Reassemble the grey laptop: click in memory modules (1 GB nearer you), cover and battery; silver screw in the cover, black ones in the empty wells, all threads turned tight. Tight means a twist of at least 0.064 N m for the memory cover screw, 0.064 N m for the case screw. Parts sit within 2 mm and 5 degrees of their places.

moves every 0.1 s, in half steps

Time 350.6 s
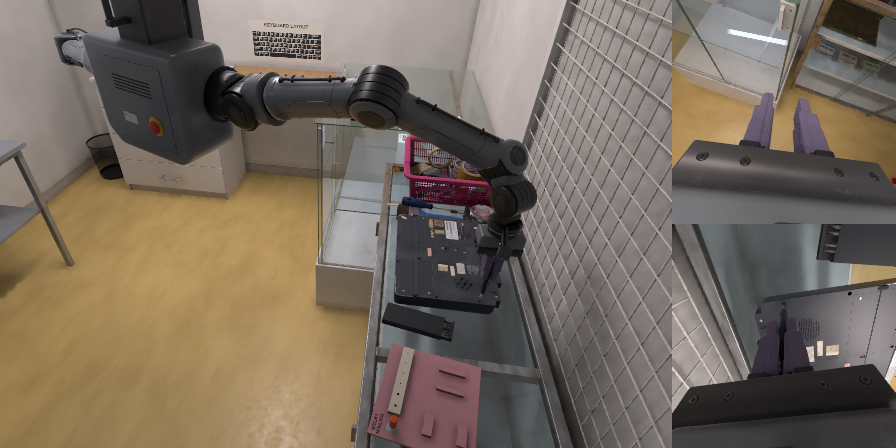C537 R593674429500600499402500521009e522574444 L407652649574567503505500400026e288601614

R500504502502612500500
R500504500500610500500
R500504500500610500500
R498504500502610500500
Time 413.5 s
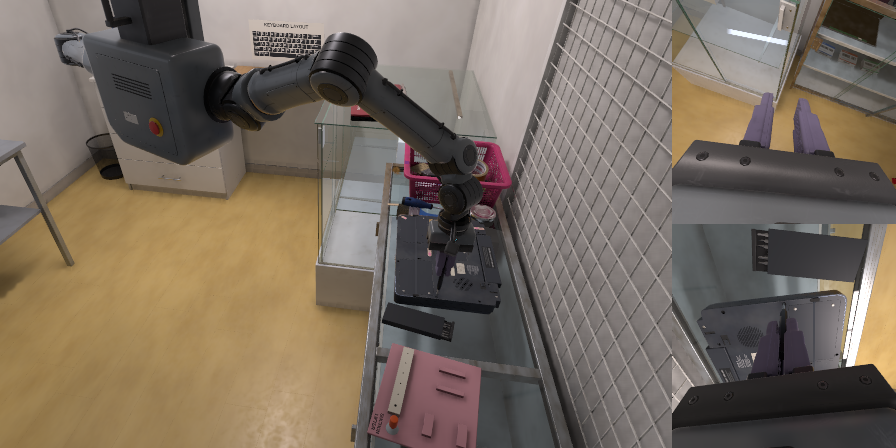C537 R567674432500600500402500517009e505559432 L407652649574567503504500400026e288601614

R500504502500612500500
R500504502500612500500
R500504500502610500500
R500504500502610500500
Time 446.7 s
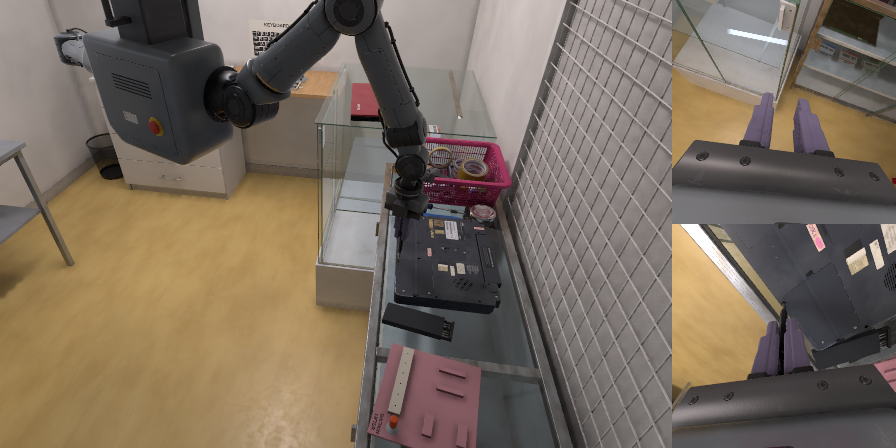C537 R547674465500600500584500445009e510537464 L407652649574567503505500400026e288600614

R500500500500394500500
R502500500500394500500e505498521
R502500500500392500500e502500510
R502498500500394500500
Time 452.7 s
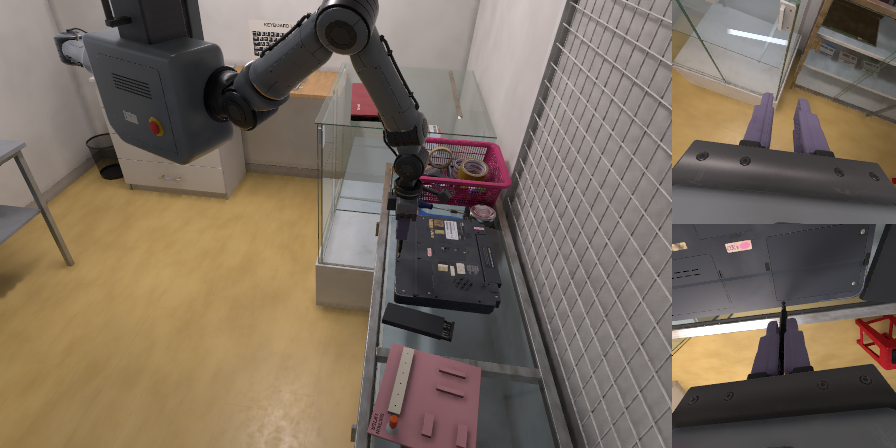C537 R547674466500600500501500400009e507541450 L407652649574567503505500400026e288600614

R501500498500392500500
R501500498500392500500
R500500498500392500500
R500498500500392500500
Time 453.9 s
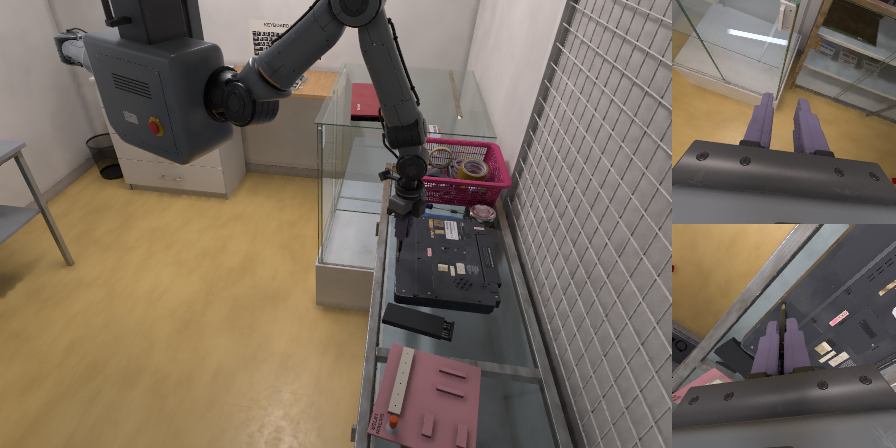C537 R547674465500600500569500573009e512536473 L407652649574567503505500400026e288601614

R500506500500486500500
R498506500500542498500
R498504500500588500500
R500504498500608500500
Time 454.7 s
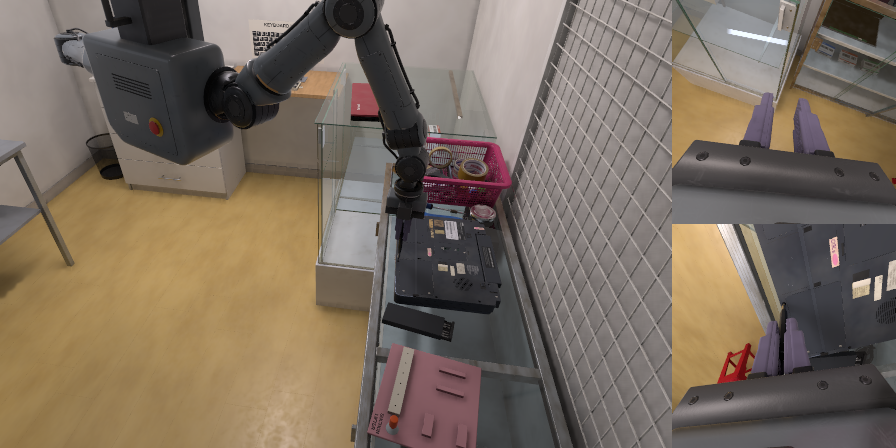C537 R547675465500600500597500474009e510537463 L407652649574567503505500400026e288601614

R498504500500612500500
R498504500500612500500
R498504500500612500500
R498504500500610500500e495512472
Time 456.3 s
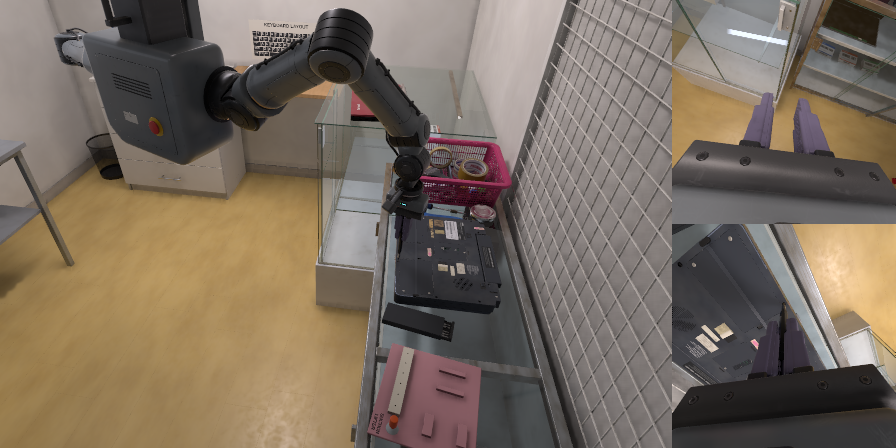C537 R547675466500600500416500555009e504550437 L407652649574567503504500400026e288600614

R500504498500610500500
R500504498500612500500
R500504498500612500500
R500504498500610500500
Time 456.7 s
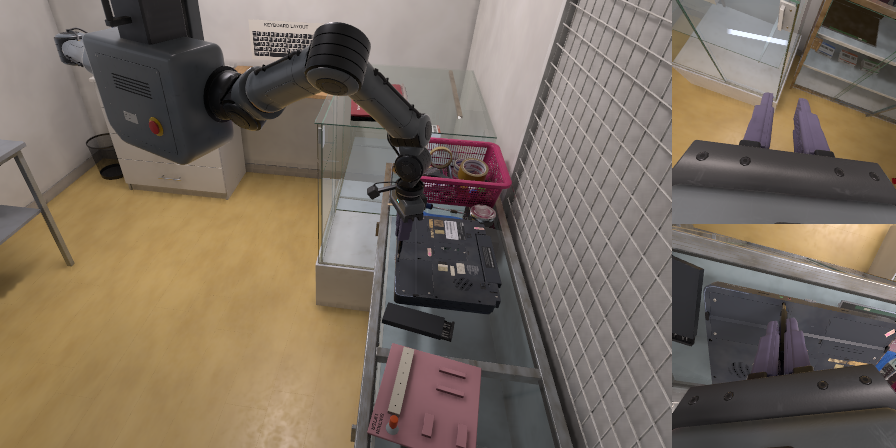C537 R548675466500600500485500599009e503554433 L407652649574567503504500400026e288600614

R498504499500602500500
R498504499500564500500
R498504500500524500500
hold
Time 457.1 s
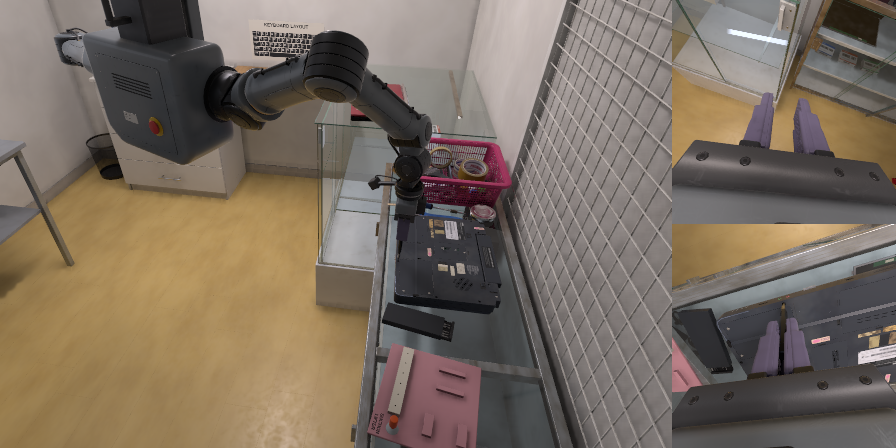C537 R548675466500600500523500597009e502557431 L407652649574567503505500400026e288600614

hold
R500500500
R500496500500494500500
R500496500500458500500
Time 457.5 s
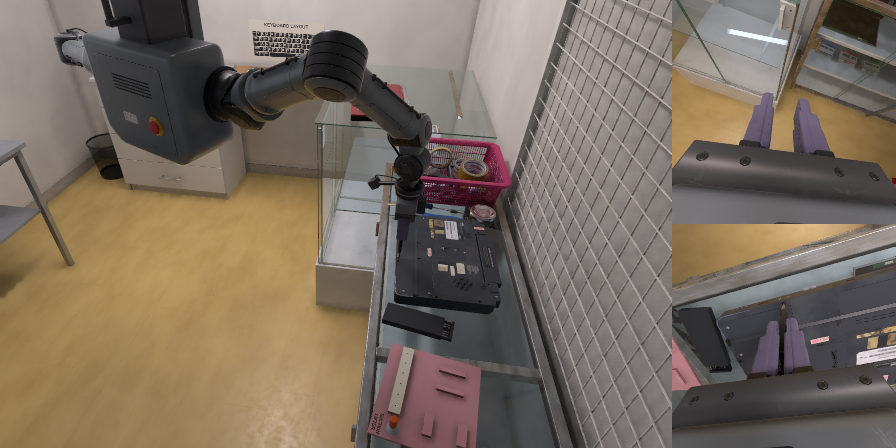C537 R548674466500600500522500598009e502556431 L407652649574567503505500400026e288600614

R500498500500418500500
R500498500500402500500
R500500502500400500500
R500500502500398500500
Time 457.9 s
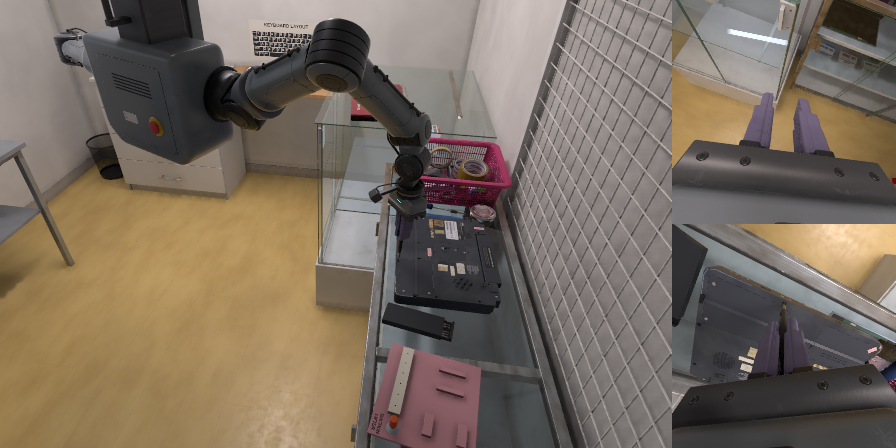C537 R548674466500600500454500589009e503553434 L407652649574567503505500400026e288600614

R500500502500398500500
R498500500500400500500
R498500500500400500500
R500498500500398500500
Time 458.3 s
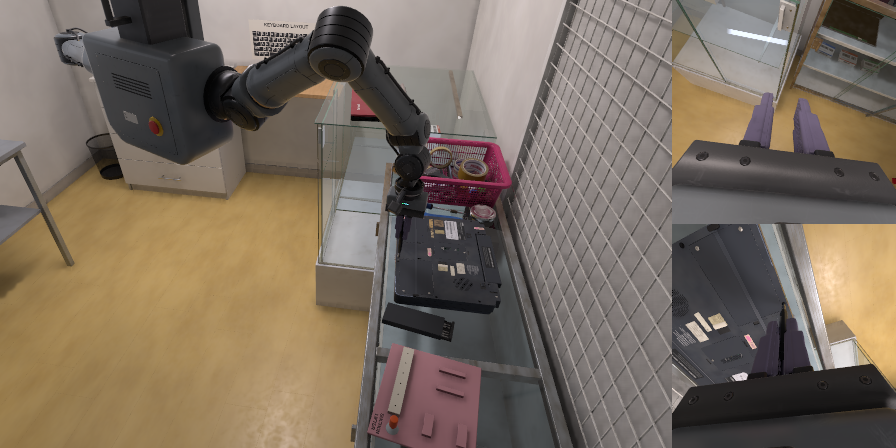C537 R547674466500600500402500521009e504549438 L407652649574567503505500400026e288600614

R500500500500398500500e507478527
R498500499500398500500
R498500499500398500500
R500500500500400500500
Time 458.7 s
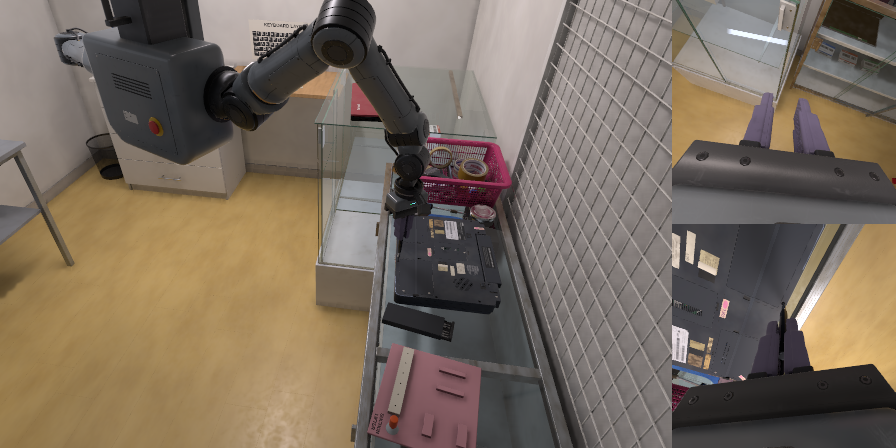C537 R547674466500600500411500454009e505545444 L407652649574567503505500400026e288600614

R500500500500400500500
R500498498500398500500
R500500498500398500500
R500500500502398500500
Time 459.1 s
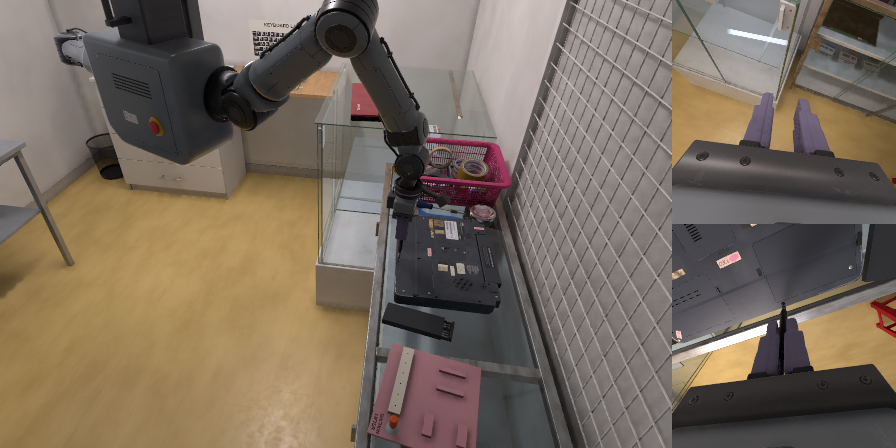C537 R547674466500600500479500402009e507542449 L407652649574567503505500400026e288600614

R500500500502400500500
R500500498500400500500
R500500498500398500500e509486535
R500500498500398500500
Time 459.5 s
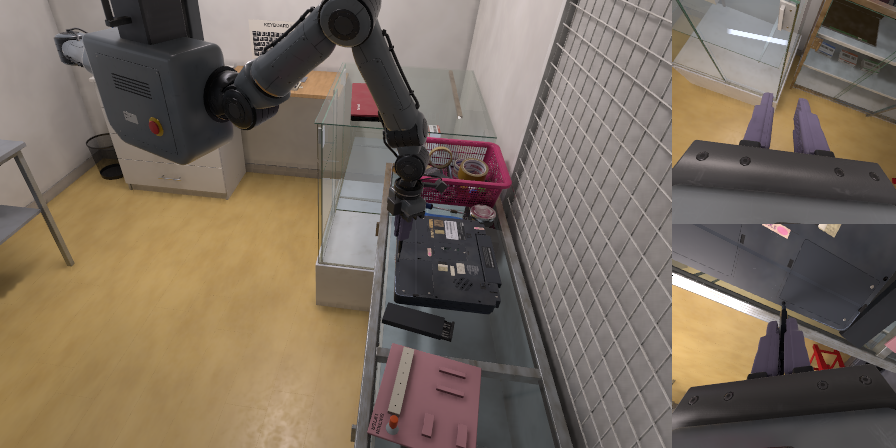C537 R547674466500600500545500411009e508539455 L407652649574567503505500400026e288601614

R502500500500400500500
R502500500500400500500
R502500500500398500500
R500498500502398500500
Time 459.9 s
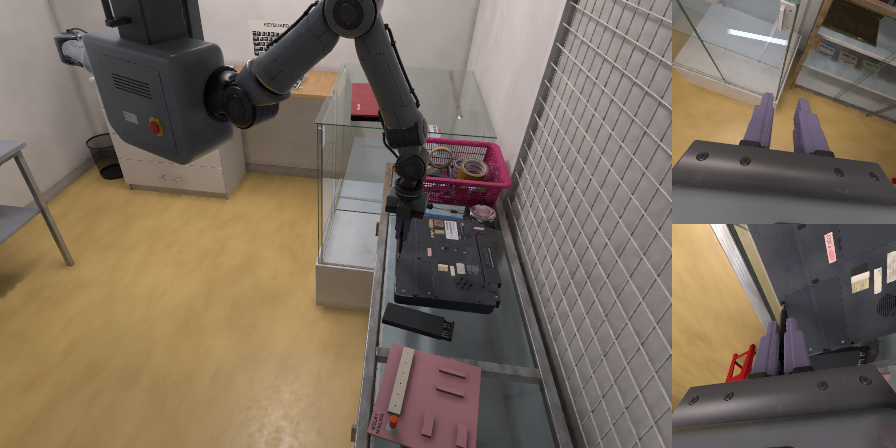C537 R547674465500600500595500468009e510537462 L407652649574567503505500400026e288601614

R500498502502398500500
R500500500500398500500
R502500500500400500500e512496540
R502500501500400500500
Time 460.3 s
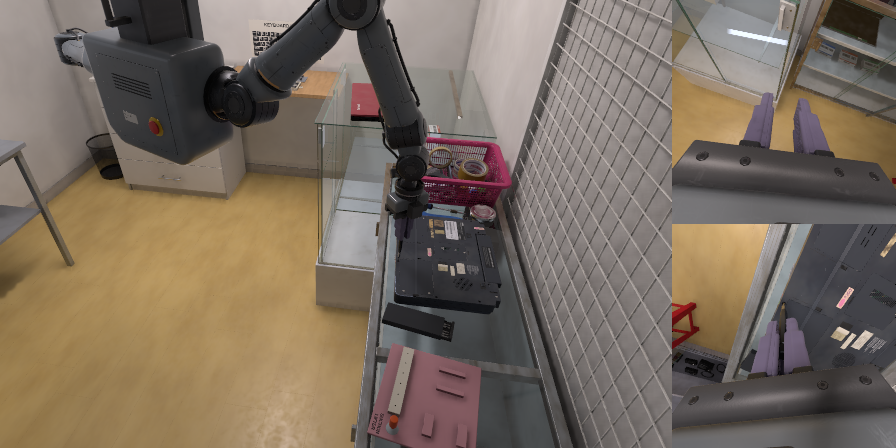C537 R548674465500600500585500553009e512536470 L407652649574567503505500400026e288600614

R500502500500406500500
R500504500500442500500
R500506500500488500500
R498504500500544500500
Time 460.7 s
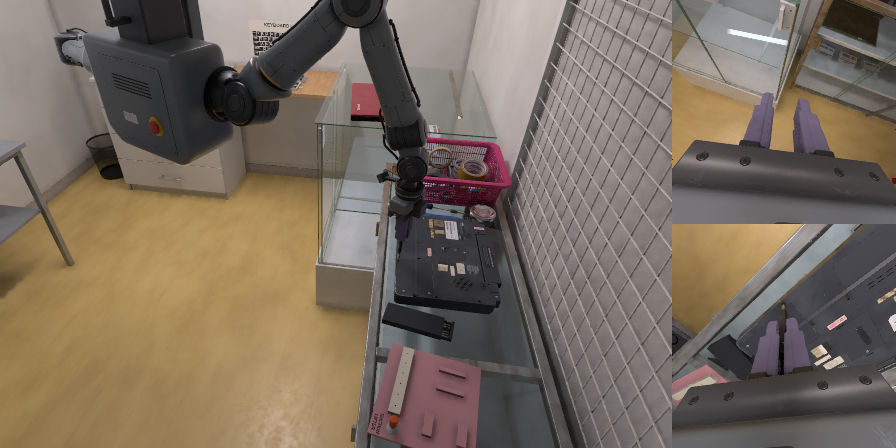C537 R548675466500600500563500578009e513536474 L407652649574567503505500400026e288600614

R498504499500588500500
R498504499500606500500
R498504499500610500500
R498504500500610500500
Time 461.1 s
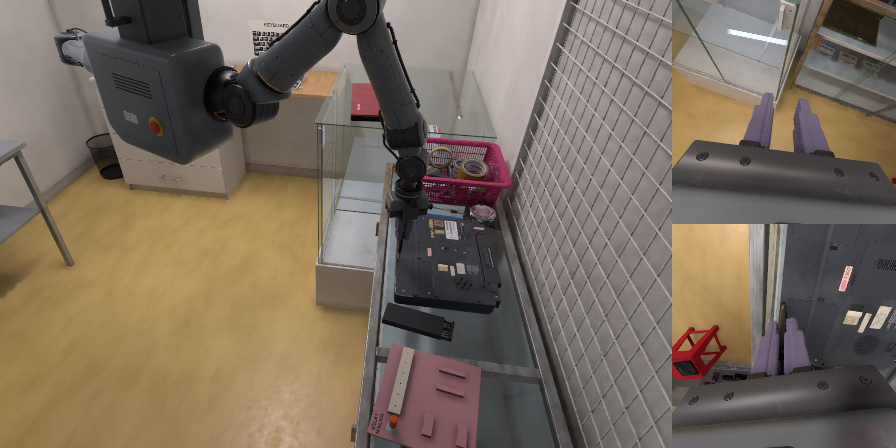C537 R547675465500600500600500504009e511537466 L407652649574567503504500400026e288600614

R498504500500610500500
R498504500500610500500e493508471
R498504500500610500500
R498504500500610500500
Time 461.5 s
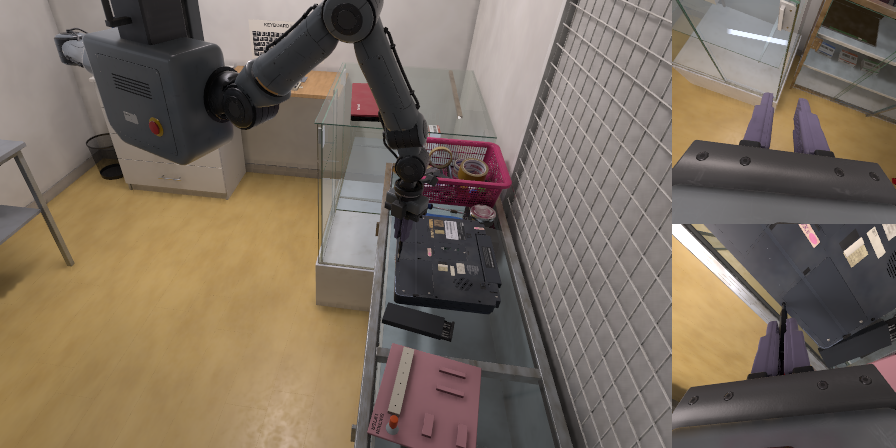C537 R547675466500600500570500429009e509538459 L407652649574567503505500400026e288601614

R498504500500610500500
R498504500500610500500
R498504500500610500500
R498504500500610500500
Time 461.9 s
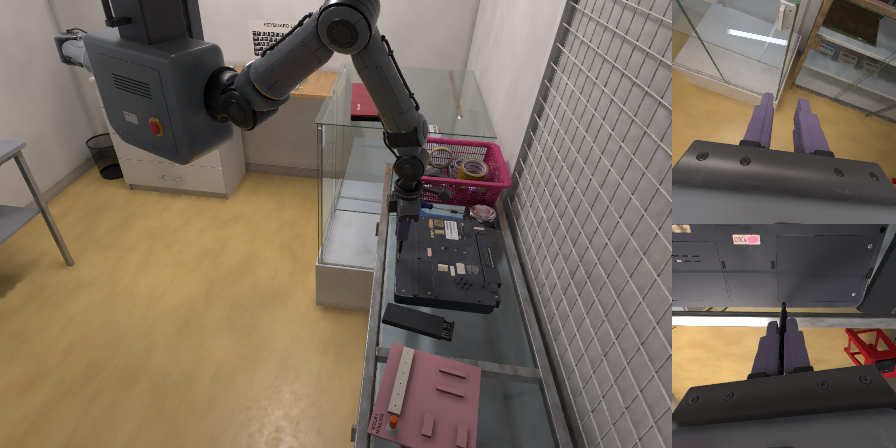C537 R547675466500600500505500400009e507541451 L407652649574567503504500400026e288601614

R498504500500610500500
R498504500500610500500
R498504500500610500500e497516478
R500504500500610500500
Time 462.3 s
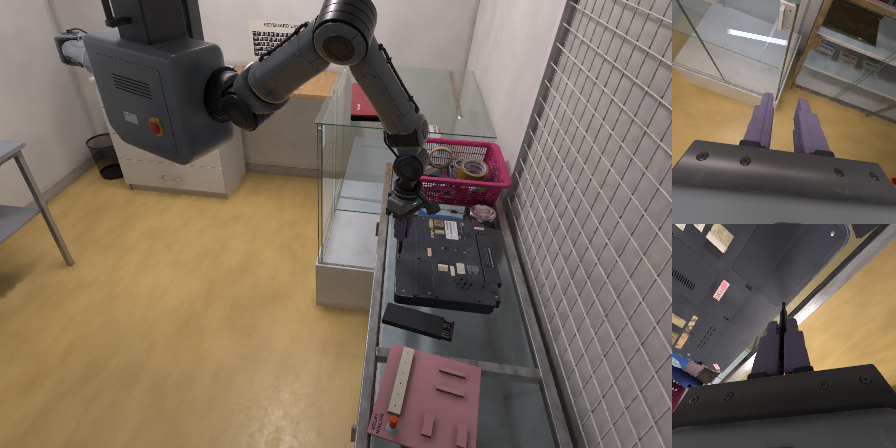C537 R547675466500600500422500437009e506544445 L407652649574567503505500400026e288601614

R500504500500610502500
R500504500500610502500
R500504500500612500500
R500504500500612500500
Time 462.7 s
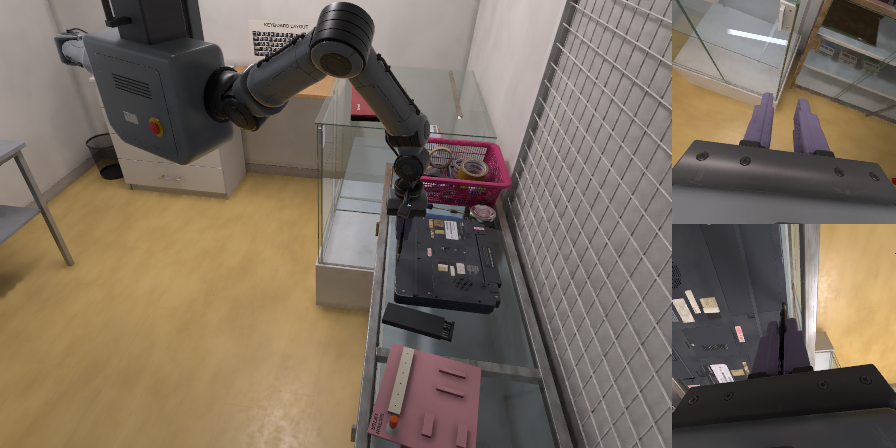C537 R547675466500600500401500517009e504548440 L407652649574567503504500400026e288601614

R500504500500610500500
R500504500500608500500
R500504498500610500500
R500504498500610500500
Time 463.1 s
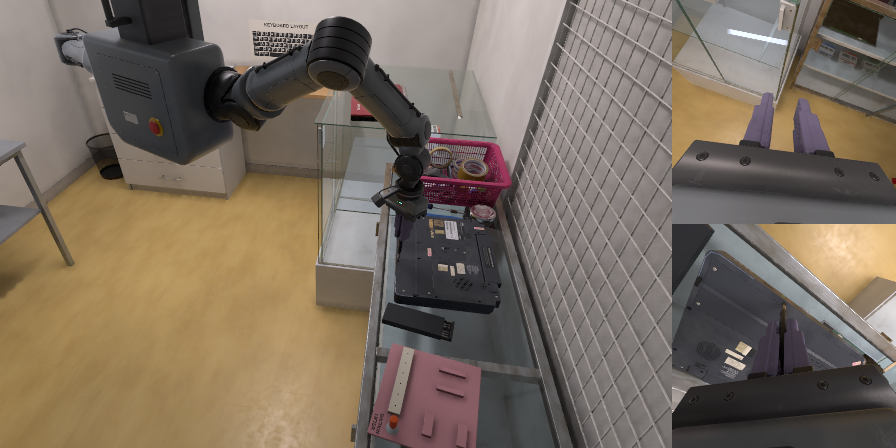C537 R548675466500600500446500584009e503553435 L407652649574567503504500400026e288601614

R500504498500610500500
R500504498500610500500
R500504498500604500500
R498504499500564500500
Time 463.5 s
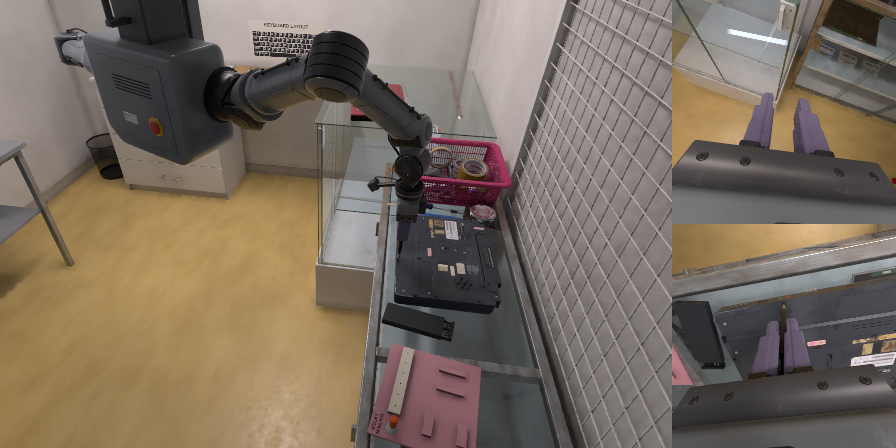C537 R548675466500600500519500598009e502557431 L407652649574567503504500400026e288601614

R498504499500522500500
hold
hold
R500500500
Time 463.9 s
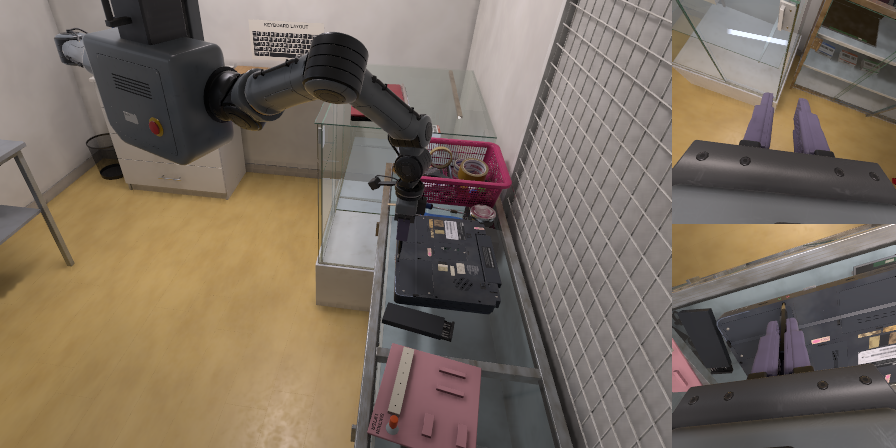C537 R548675466500600500523500597009e502557430 L407652649574567503505500400026e288601614

R500496500500494500500
R500496500500454500500
R500498500500412500500
R500498502500396500500
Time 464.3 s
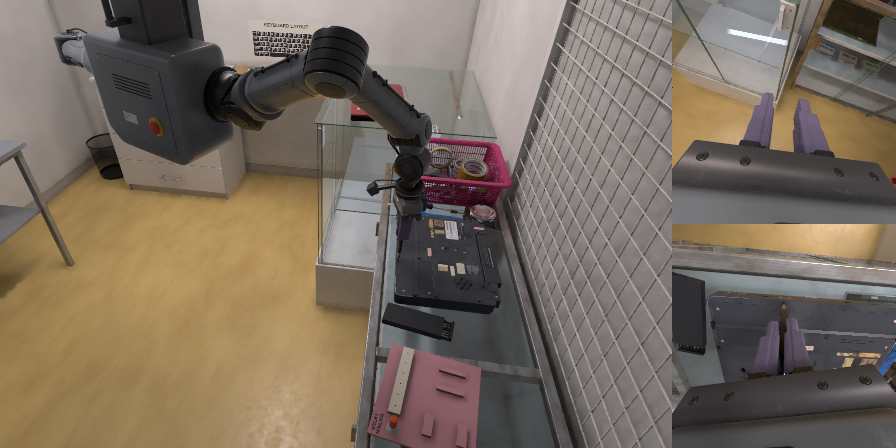C537 R548674466500600500488500599009e502555432 L407652649574567503505500400026e288601614

R500498502500392500500
R500500500500392500500e508476523
R500500500500392500500
R498500500500392500500
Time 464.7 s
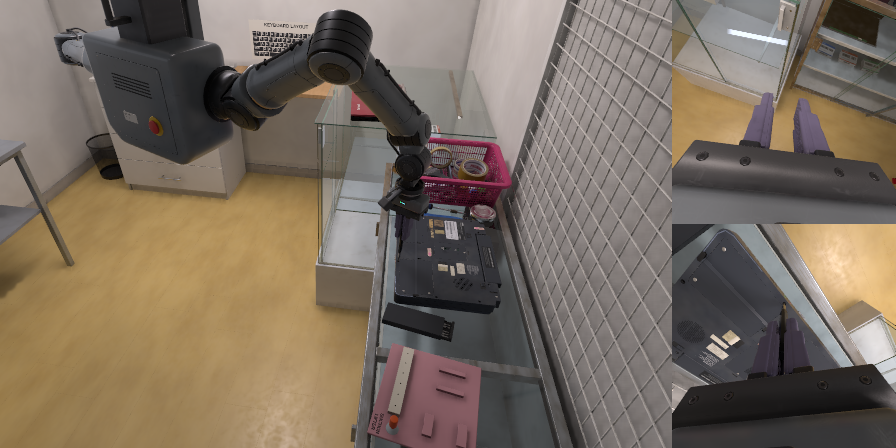C537 R548674466500600500413500550009e504550437 L407652649574567503504500400026e288600614

R498500500500390500500
R498500500500390500500
R500500500500392500500
R500500500500392500500
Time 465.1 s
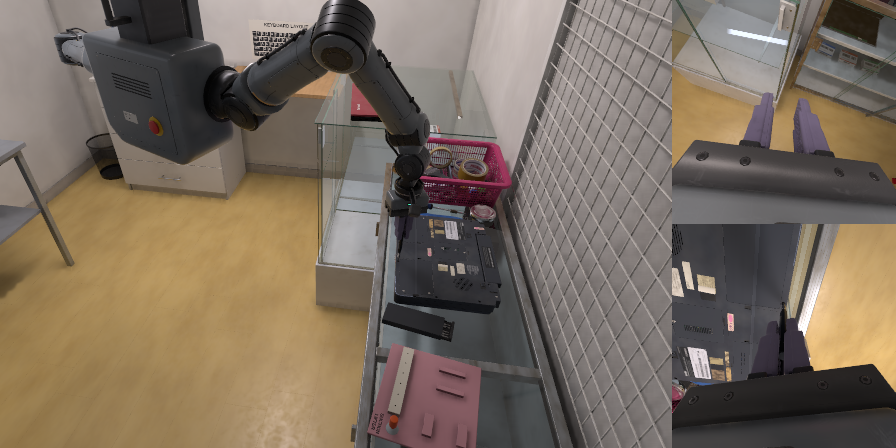C537 R547674466500600500405500469009e505547441 L407652649574567503505500400026e288600614

R500500500500392500500
R500500500502392500500
R500500498502392500500
R500500498500392500500e506480534
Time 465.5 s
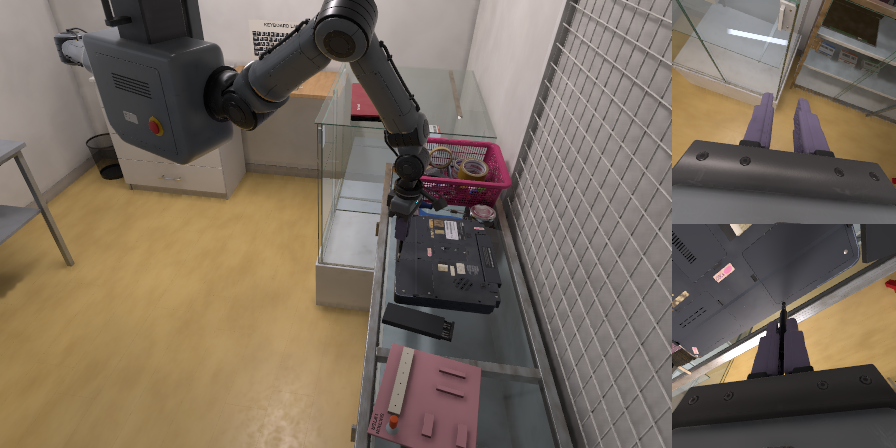C537 R547674466500600500450500413009e506543447 L407652649574567503505500400026e288600614

R500498500500392500500
R500500500500390500500
R500500498500392498500
R500500498500392500500
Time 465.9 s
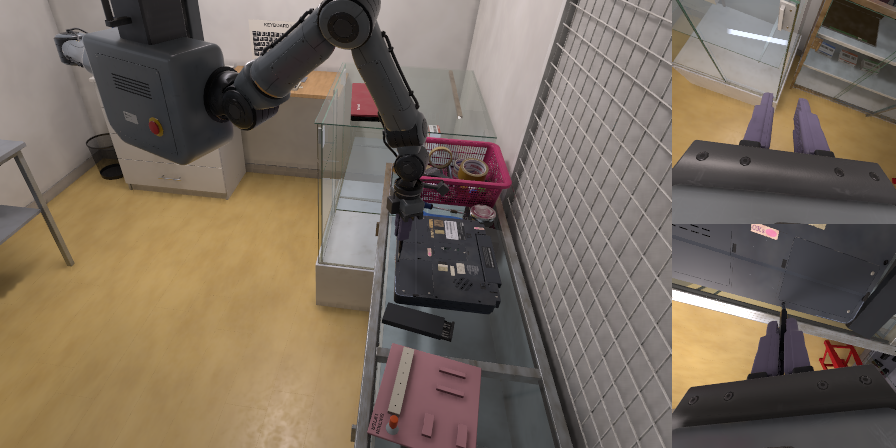C537 R547674466500600500531500405009e508540454 L407652649574567503505500400026e288601614

R500500498500392500500
R502498500500392500500
R502500500500392500500
R502500500500392500500e511492538
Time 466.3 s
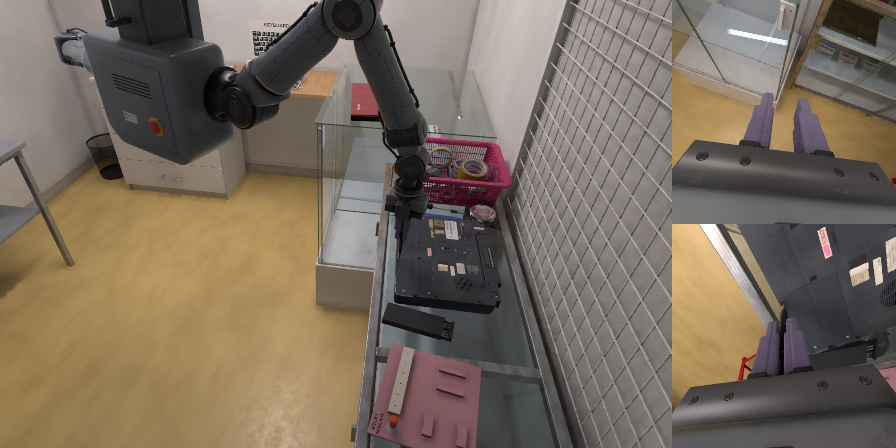C537 R547674465500600500595500469009e509537461 L407652649574567503505500400026e288601614

R500500500500390500500
R500500502500390502500
R500500500500392502500
R502498500500392500500
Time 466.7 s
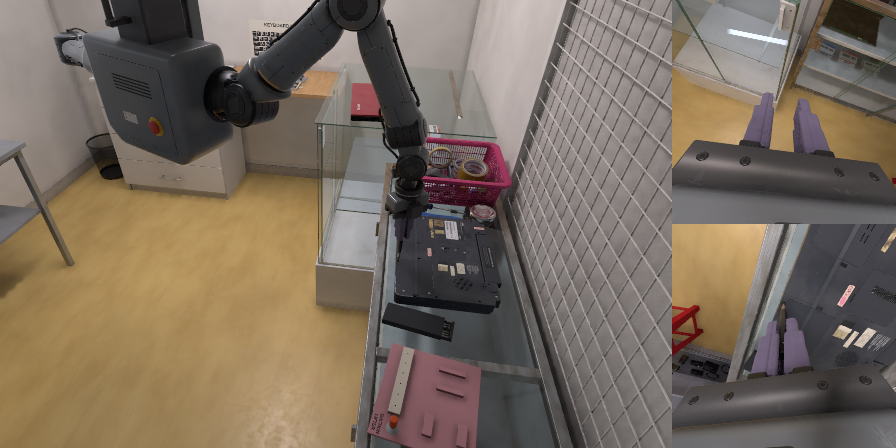C537 R547674465500600500587500550009e512536469 L407652649574567503505500400026e288600614

R502500500500398500500
R500504502500438500500
R498508500500488500500
R498506499500544500500e499504488
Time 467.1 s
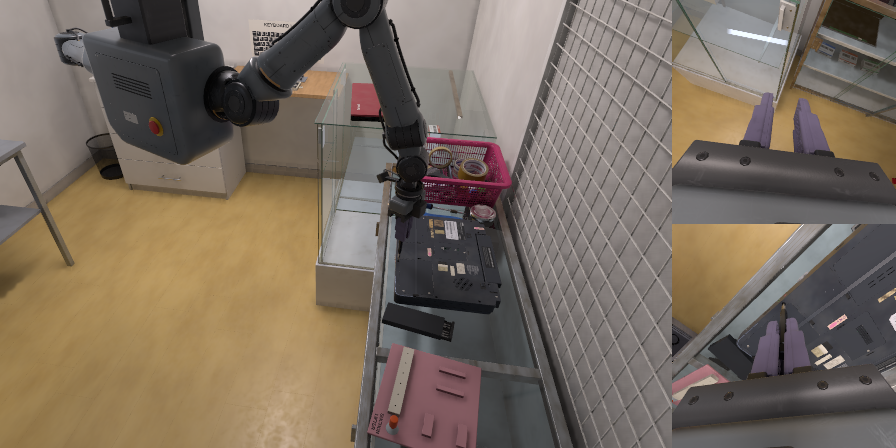C537 R548675466500600500564500577009e513536473 L407652649574567503505500400026e288600614

R498504499500588500500
R498504499500606500500
R498504499500610500500
R498504499500612500500
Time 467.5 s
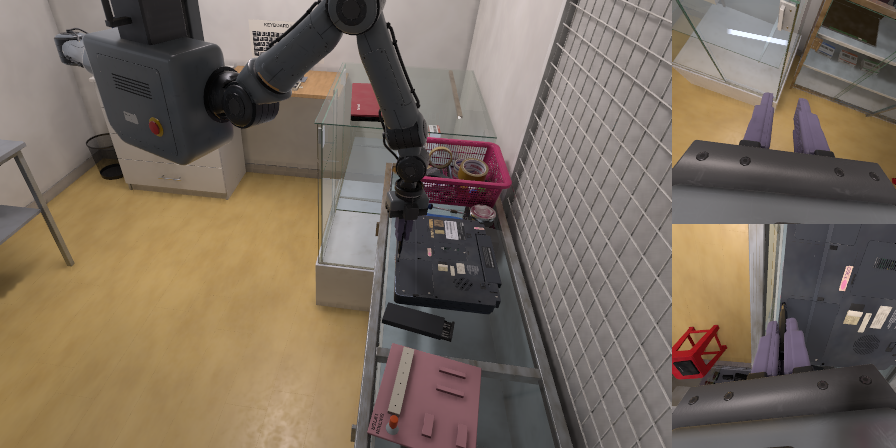C537 R547675465500600500600500504009e511537466 L407652649574567503504500400026e288601614

R498504500500610500500
R498504500500610500500e494508468
R498504500500612500500
R498504500500612500500
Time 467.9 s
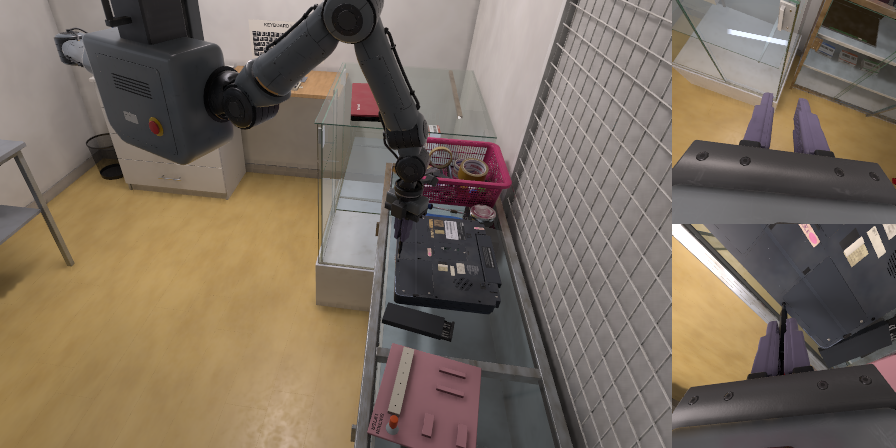C537 R547675465500600500577500436009e509538459 L407652649574567503504500400026e288600614

R498504500500610498500
R498504500500610498500
R498504500500612500500
R500504500500612500500
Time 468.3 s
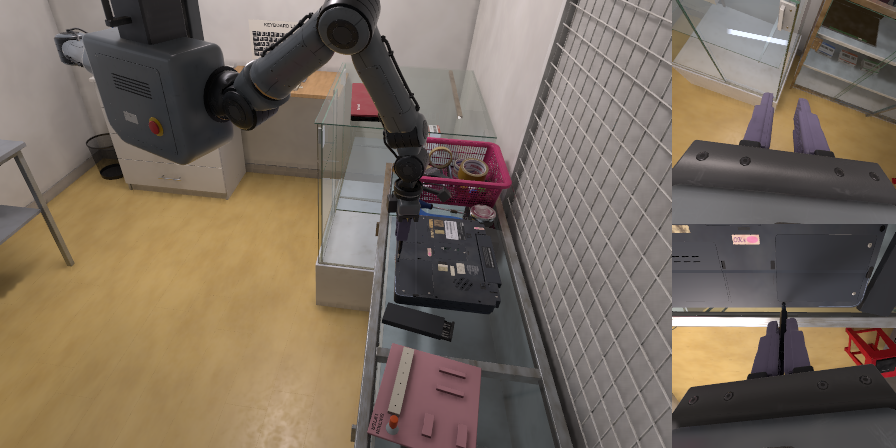C537 R547675466500600500494500400009e507541451 L407652649574567503504500400026e288600614

R500504500500610500500
R500504500500610500500e496516476
R500504500500612500500
R500504500500612500500
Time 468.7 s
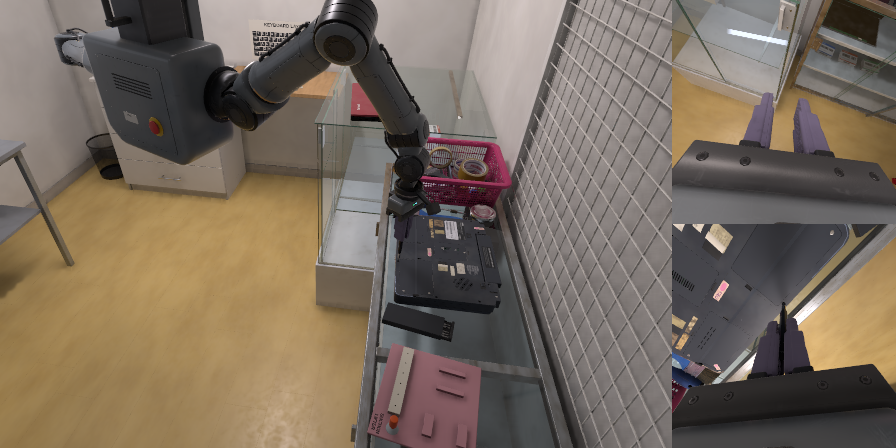C537 R547675466500600500422500438009e506544445 L407652649574567503504500400026e288601614

R500504500500610500500
R500504500500610500500
R500504500500612500500
R500504500500612500500
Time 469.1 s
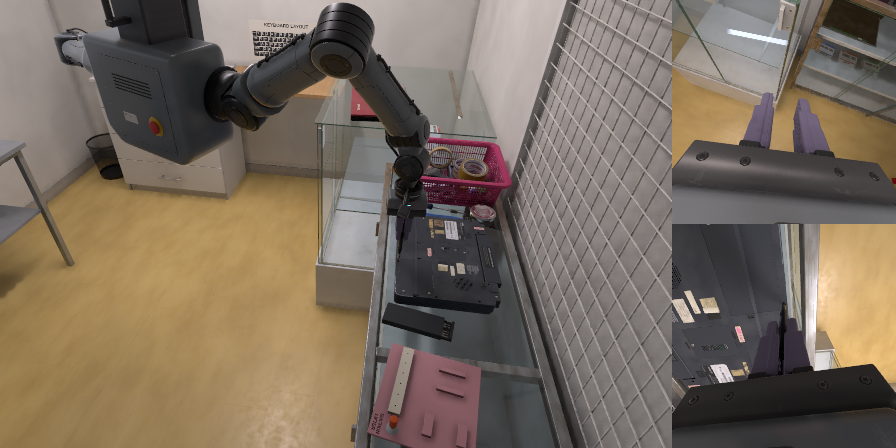C537 R547675466500600500401500517009e504548439 L407652649574567503504500400026e288601614

R500504500500612500500
R500504500500610500500
R500504498500610500500
R500504498500612500500
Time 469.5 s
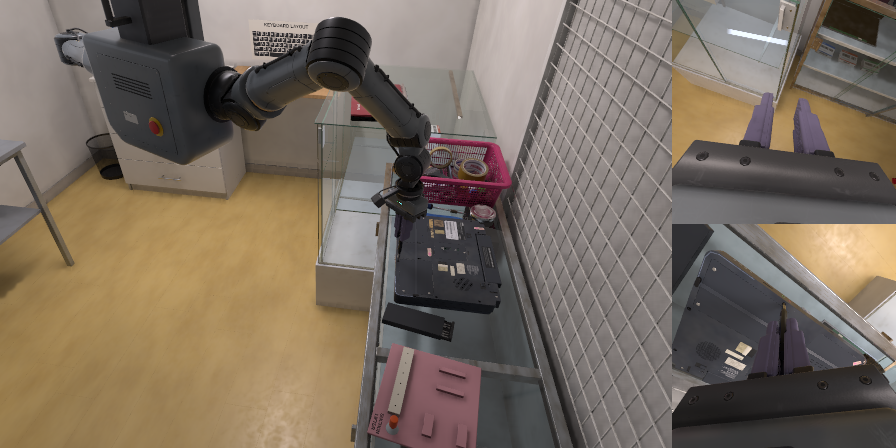C537 R548675466500600500446500584009e503553435 L407652649574567503505500400026e288601614

R500504498500612500500
R500504498500610500500
R500504498500602500500
R500504498500564500500
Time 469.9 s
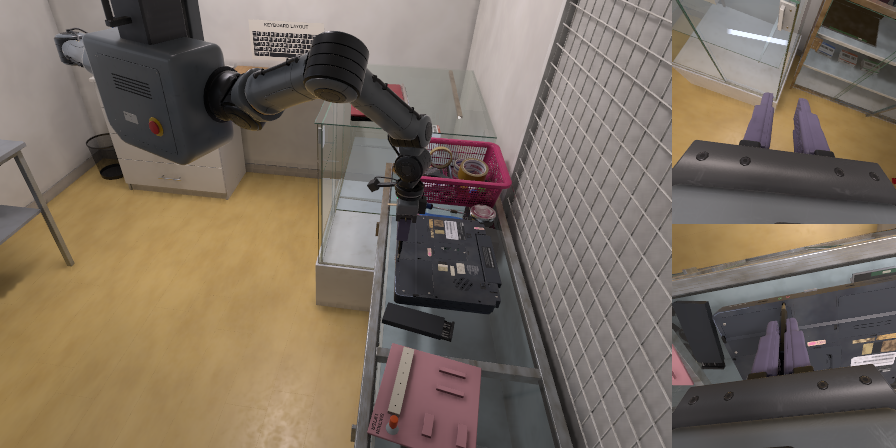C537 R548675466500600500519500598009e502557431 L407652649574567503504500400026e288601614

R498504499500524500500
hold
hold
R500500500
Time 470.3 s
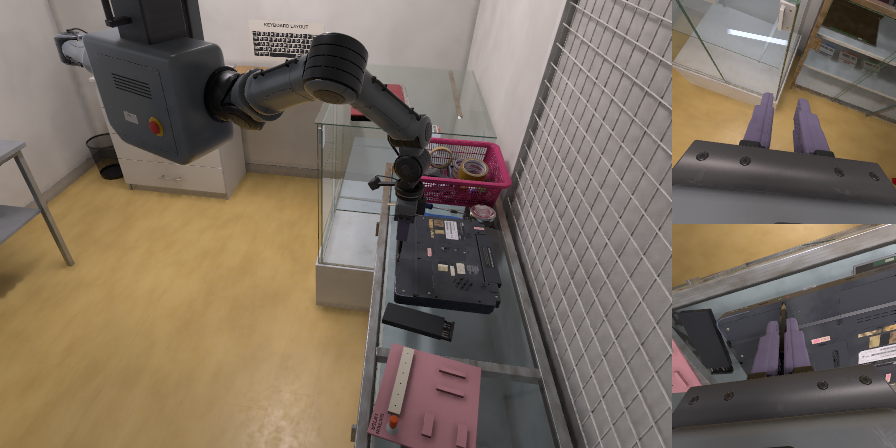C537 R548675466500600500524500597009e502557430 L407652649574567503505500400026e288601614

R500496500500494500500
R502496501500454500500
R502496500500412500500
R500498500500396500500
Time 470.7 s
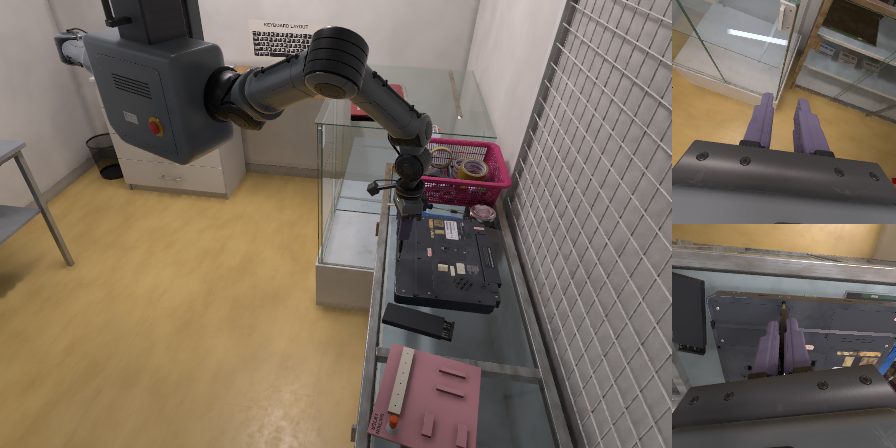C537 R548674466500600500479500598009e502555432 L407652649574567503505500400026e288601614

R498500500500392500500
R499500502500392500500e508478525
R500500502500392500500
R498500500500392500500
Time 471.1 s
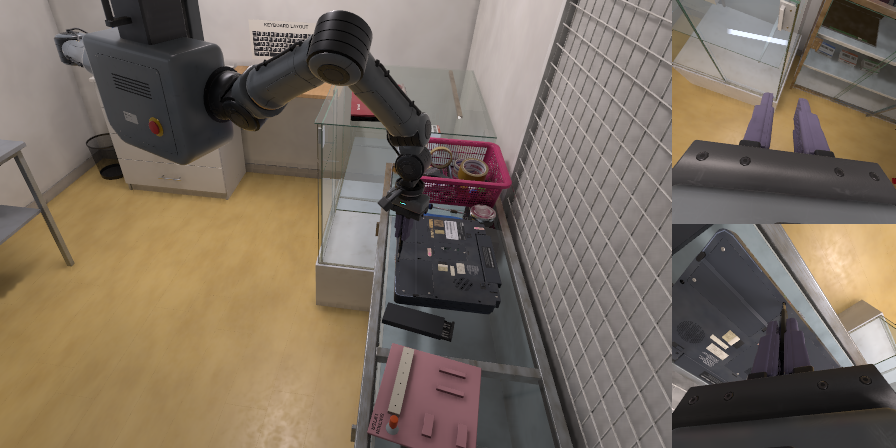C537 R548674466500600500413500550009e504551437 L407652649574567503505500400026e288601614

R498500500500392500500
R500500500500392500500
R500500500500390500500
R500500500500390498500
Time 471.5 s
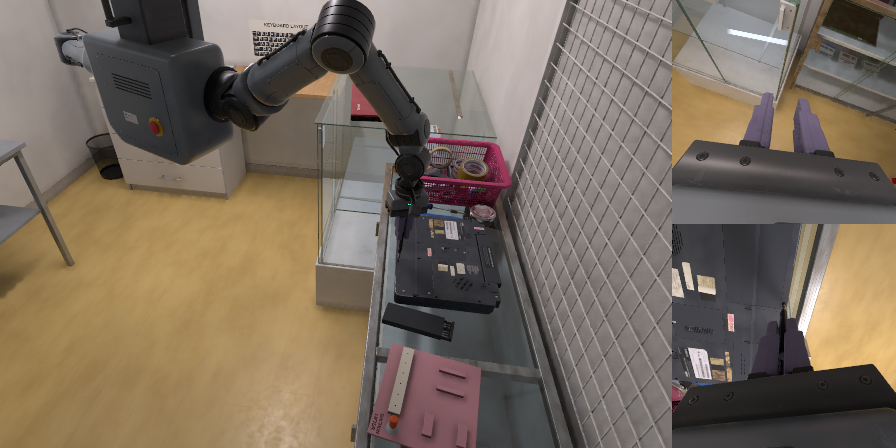C537 R547674466500600500405500469009e505547441 L407652649574567503505500400026e288601614

R498500500500392498500
R500500498500392500500
R500500498500392500500
R500498498500392500500e508482531
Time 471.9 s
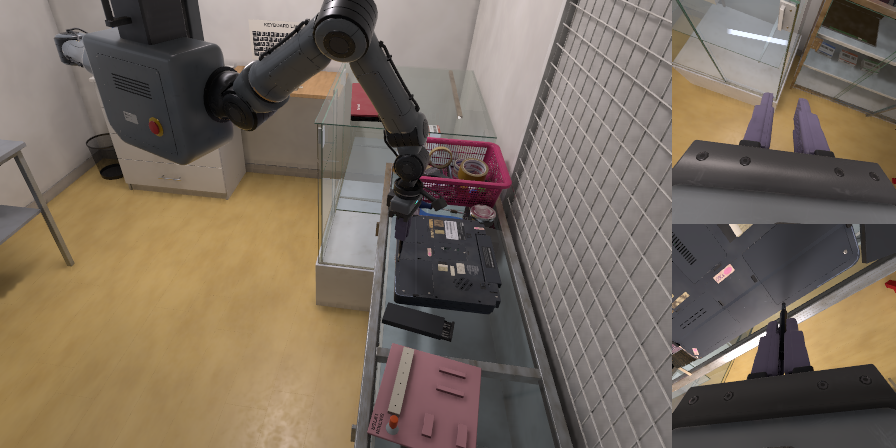C537 R547674466500600500459500409009e506543447 L407652649574567503505500400026e288601614

R500498500500390500500
R500500500500390500500
R500500498500392500500
R500500498500392500500
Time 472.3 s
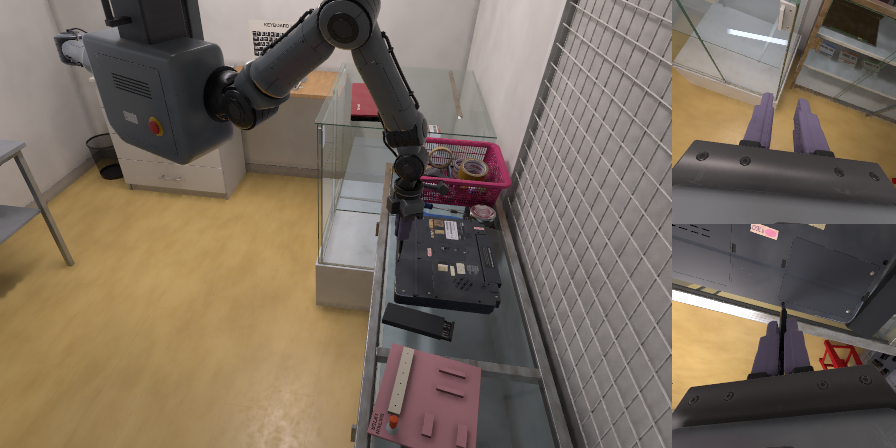C537 R547674466500600500531499405009e508540454 L407652649574567503505500400026e288600614

R500500500500392500500
R502500500500392500500e510490539
R502500500500392500500
R502500500500392500500
